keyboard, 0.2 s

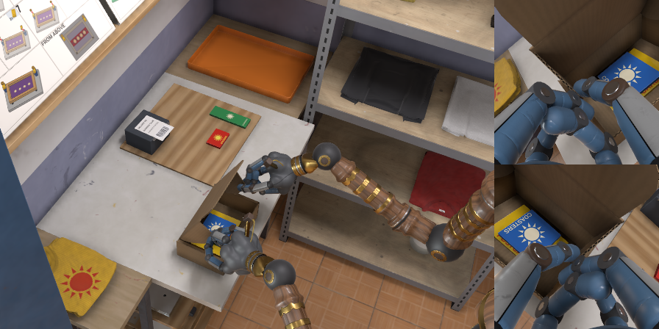R 88 1400 1113, -82 57 2, 24 31 92, 0, tips 0 -8 178, -16 0 151, 0 9 170, 25 0 113. L 2 1402 919, -61 44 66, 59 -30 75, 0, tips 0 8 178, -15 0 152, 0 -8 169, 25 0 113. Base. Camera 1555, 5 76 65, 100 -7 0

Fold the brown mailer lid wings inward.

R> d5 f9 s2 i2 q1 j5 L> d6 f10 s2 i3 e2 j6
